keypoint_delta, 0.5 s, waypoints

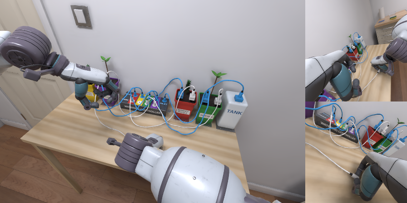R 6 577 312, 0 100 0, 57 0 82, 0, tips 24 43 133, 27 70 135, 8 54 91. L -168 343 380, 14 99 -7, -87 9 -48, 13, tips 24 -34 133, 26 -82 135, 9 -54 93. Base. Camera 578, 1 65 76, 100 -2 0

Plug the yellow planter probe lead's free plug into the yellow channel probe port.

R511448506450492486454499494t503516492i503485491m501500492 L522512500525487456533484459t500500500i500500500m500500500 B500500500
